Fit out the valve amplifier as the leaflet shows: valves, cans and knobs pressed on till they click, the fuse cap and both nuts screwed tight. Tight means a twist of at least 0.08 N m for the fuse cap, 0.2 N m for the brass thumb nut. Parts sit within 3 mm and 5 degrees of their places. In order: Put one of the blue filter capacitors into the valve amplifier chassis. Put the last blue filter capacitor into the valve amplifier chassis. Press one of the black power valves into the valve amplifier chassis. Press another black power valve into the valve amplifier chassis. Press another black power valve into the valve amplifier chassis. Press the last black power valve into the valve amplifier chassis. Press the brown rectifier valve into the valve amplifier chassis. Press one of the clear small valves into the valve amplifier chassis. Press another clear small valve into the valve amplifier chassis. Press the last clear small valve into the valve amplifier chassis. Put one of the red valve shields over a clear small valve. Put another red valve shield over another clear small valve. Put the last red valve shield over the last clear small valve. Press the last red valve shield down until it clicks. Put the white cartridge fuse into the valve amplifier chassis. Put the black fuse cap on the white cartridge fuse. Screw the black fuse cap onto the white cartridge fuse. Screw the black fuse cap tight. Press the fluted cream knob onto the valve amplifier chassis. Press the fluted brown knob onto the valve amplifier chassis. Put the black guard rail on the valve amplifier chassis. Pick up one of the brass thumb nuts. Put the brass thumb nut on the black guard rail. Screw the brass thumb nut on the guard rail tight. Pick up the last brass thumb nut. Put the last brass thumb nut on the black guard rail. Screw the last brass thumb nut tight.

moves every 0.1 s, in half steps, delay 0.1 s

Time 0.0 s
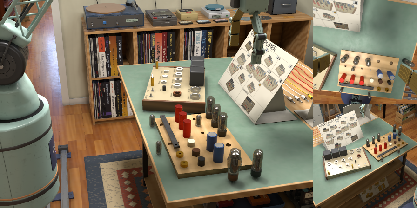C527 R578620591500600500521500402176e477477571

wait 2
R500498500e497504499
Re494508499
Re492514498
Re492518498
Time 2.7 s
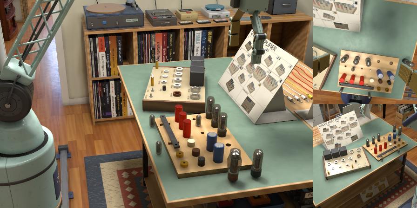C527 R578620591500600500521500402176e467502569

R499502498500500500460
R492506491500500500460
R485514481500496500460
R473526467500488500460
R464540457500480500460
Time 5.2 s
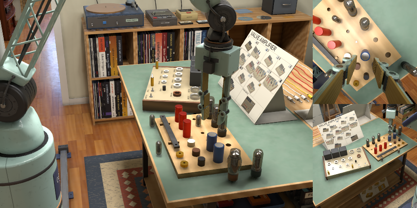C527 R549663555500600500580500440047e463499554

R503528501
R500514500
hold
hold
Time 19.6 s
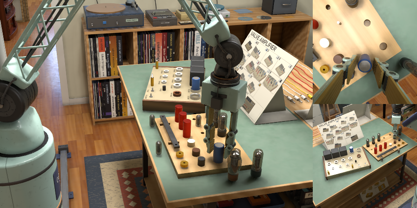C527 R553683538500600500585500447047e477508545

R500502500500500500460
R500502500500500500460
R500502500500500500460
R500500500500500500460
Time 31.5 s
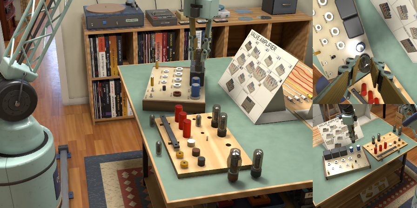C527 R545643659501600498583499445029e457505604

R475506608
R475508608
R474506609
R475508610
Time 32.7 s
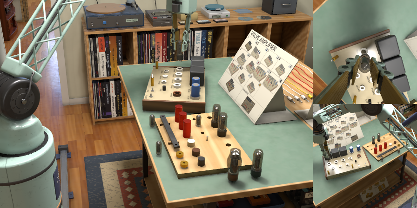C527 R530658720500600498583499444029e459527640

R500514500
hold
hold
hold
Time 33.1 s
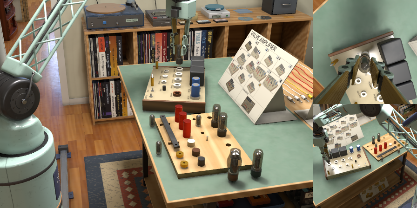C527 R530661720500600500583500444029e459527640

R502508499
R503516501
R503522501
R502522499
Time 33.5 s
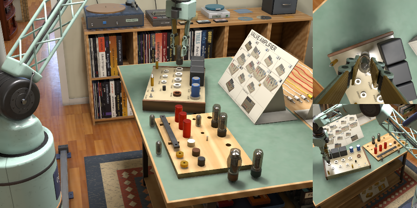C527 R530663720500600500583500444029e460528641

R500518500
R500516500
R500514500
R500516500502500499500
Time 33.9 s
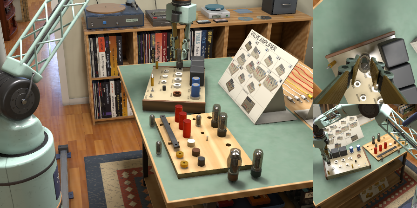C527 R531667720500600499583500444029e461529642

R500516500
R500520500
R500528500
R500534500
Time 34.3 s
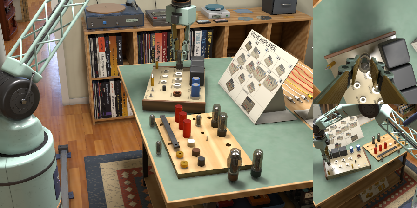C527 R531667720500600500583500444029e461529641

R500534500
hold
hold
R500514500
R500498500
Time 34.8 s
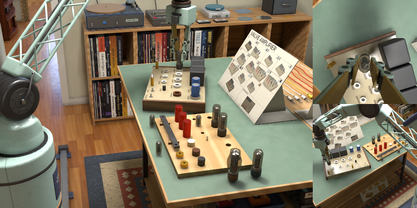C527 R531668720500600500583500444029e461529641

R500494500
hold
hold
R500494500498500501511
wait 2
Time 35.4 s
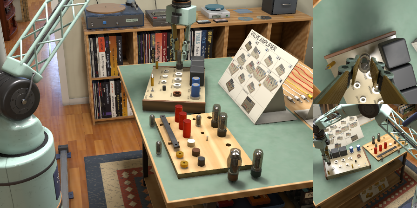C527 R531667720500600500583500444032e461529641

hold
hold
hold
R500494500
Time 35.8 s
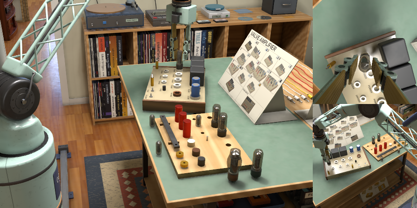C527 R531667720500600500583500444040e461529641

R500484500
R500464500
R500442500
R501428497
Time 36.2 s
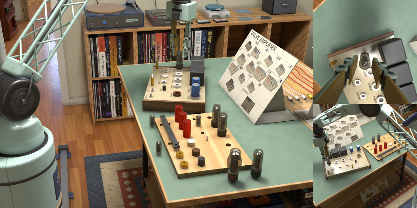C527 R531660720500600500583500444040e459526639

R501426494
R505440475500500500500
R512460446
R519476420
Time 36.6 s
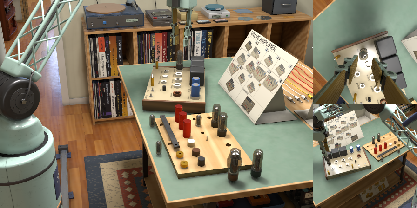C527 R532646714501600500583500444040e456520633

R522492404
R523498394
R526504391
R525508392
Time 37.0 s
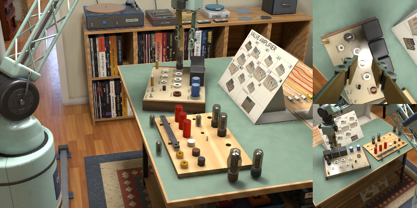C527 R536645695500600501583501444040e456514623

R525512392
R525512392
R526512394
R524512395496498501503
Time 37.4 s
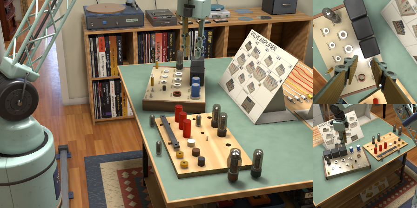C527 R541648672500600502583501444040e458508610

R523514394
R525514392
R525512392
R526514394
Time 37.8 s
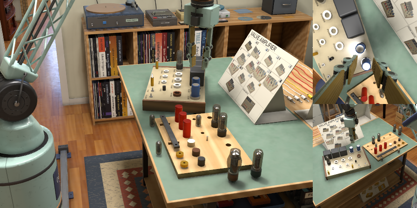C527 R547651646499600501584501445043e460504596

R524514395
R523514394
R523514394
R524514395
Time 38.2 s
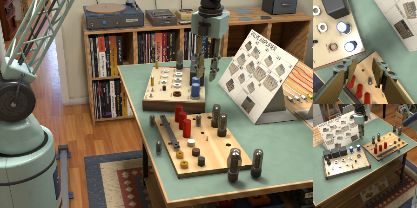C527 R552654626499600501584501445043e462503588

R524516395
R523518401
R520520415
R516518437
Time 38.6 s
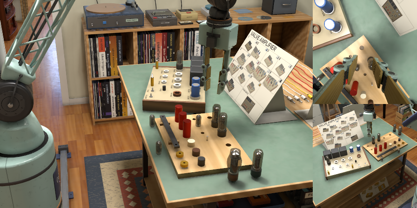C527 R557658602499600501584502445043e466503576

R508516461496500498500
R505512482
hold
R500500500
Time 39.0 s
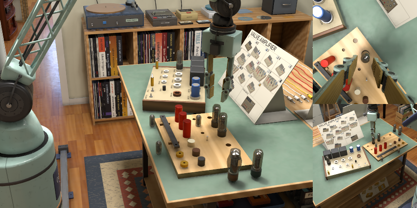C527 R558661597500600501584501445043e468504574

hold
hold
R501508502
R501520502
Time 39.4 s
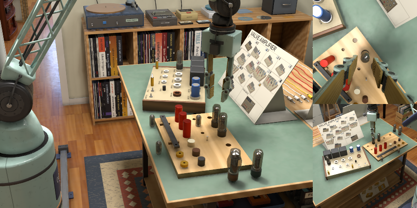C527 R558661597500600500584500445043e468504574

R502538499
R502550499
R502554499
R500550500
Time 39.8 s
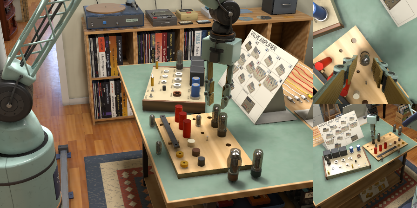C527 R559671597499600500584500445043e473508576

R500538500
R500530500
R498518501
R498512501502500499460
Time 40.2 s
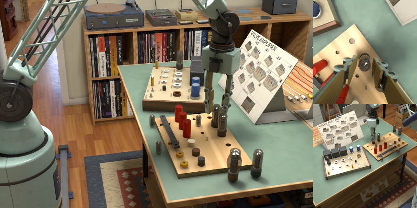C527 R559677597500600500584500445043e477510576

R500508500500500500460
R502504499500500500460
hold
hold
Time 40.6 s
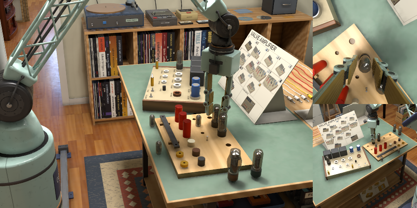C527 R559679597500600500584500445043e478511577

hold
R500500500500500500460
hold
hold
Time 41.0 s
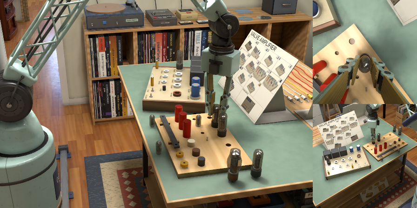C527 R559679597500600500584500445029e478511576

R500490500
R500474500
R500450500
R499430503
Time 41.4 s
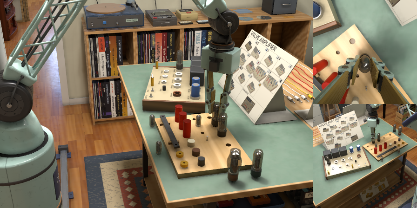C527 R559673597500600500584500445029e474508576

R494414516
R489412534
R482424560
R478440582
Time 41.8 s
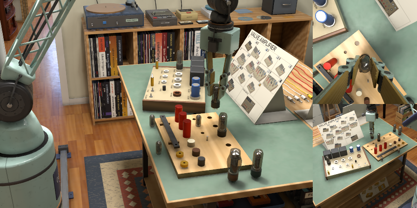C527 R557657602501600500583499445029e466503575

R474458599
R472470603
R471480605
R471484605
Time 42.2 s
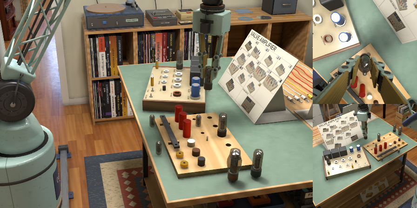C527 R551648625500600498583499445029e458501586

R471490605
R471492605
R470494606
R470494606
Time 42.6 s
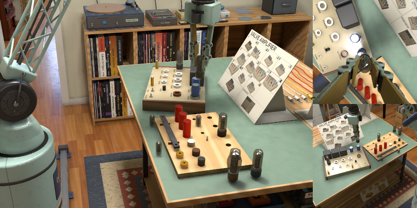C527 R544645648500600499583499445029e456502597

R470494606503502501500
R470494606
R470496606
R471500605
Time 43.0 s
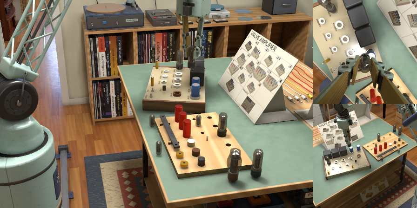C527 R538644671500600498583499444029e454506608

R471506605
R471514605
R473528600
R475542593
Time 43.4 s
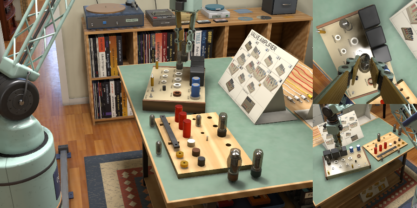C527 R533646690500600498583499444029e454510618

R482556570
R488562544
R496552519
R499534506
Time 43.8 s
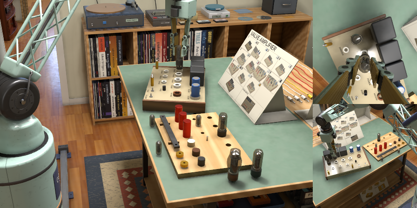C527 R529659704500600499583499444029e457518630

R501516497
hold
hold
hold
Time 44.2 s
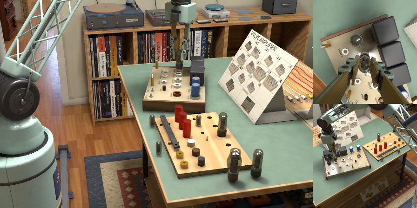C527 R529661704500600500583500444029e457518630

R500508500
R498516501
R500520500
R500520500
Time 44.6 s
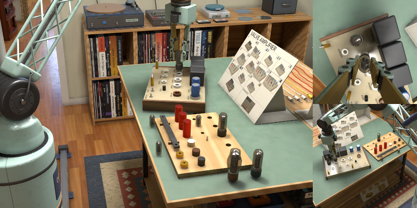C527 R529663704500600500583500444029e458519631

R500518500
R500516500
R499514498
R500514500
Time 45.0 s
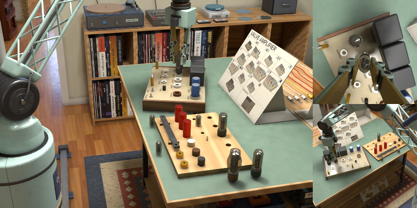C527 R529667704500600500583500444029e459521632

R500514500
R500520500
R500526500
R500532500
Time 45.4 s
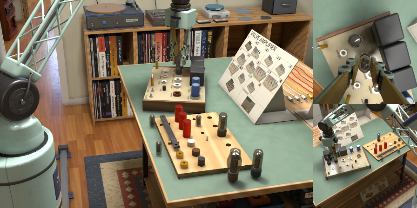C527 R529668704500600500583500444029e459521632

hold
hold
R500514500
R500498500
R500494500
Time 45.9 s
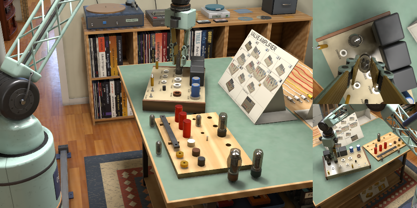C527 R529668704500600500583500444029e459521632

hold
hold
R500494500500500500511
hold
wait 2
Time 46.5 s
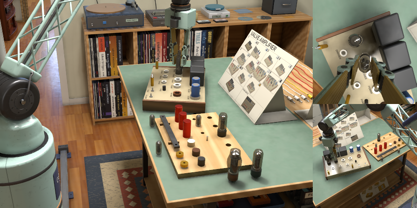C527 R529667704500600500583500444040e459520631

hold
hold
R500494500
R500484500
R500464500
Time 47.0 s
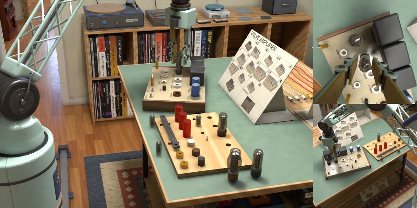C527 R529666704500600500583500444040e458520631

R500440500
R501426497
R503426493
R508442473
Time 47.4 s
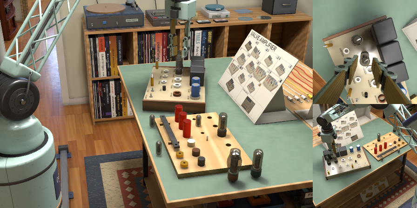C527 R529653703501600501583500444040e454515627

R515460442
R524478417
R527492400
R529500395
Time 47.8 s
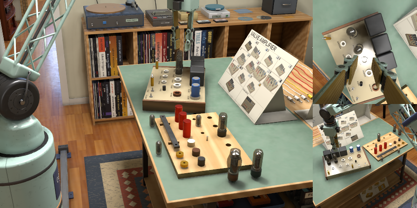C527 R533645690501600501583500444040e454509616

R527506393
R529508392
R530510394
R527512393
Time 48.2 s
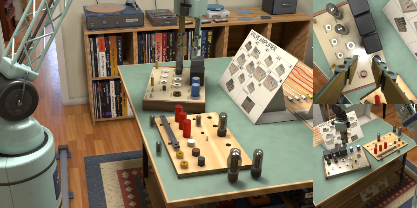C527 R539647667500600502583501444040e455504604

R527514393
R529512392496500501503
R530514394
R530516394
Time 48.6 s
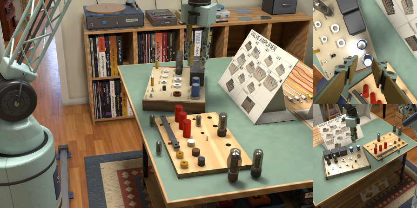C527 R545649644499600502583501444042e458502593

R529514395
R529512395
R529512392
R530514394
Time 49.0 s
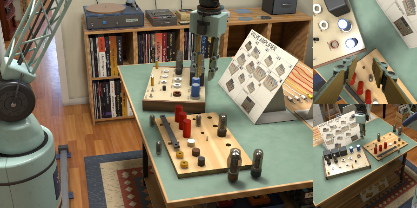C527 R551652621499600501583502444043e461501582

R529516395
R529516395
R527516393496500498500
R527518400
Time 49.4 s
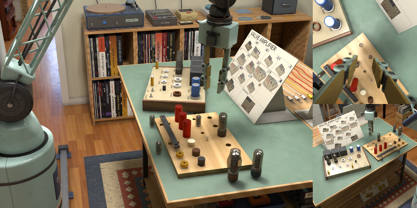C527 R557656598499600502583502444043e465502572

R525518414
R519518435
R512516461
R505512482
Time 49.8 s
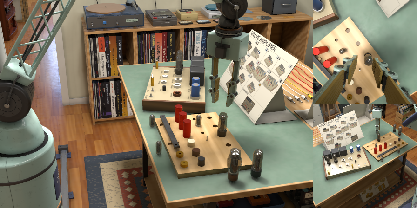C527 R561659582499600502583501444043e469503566

R502506496
hold
hold
R500500500
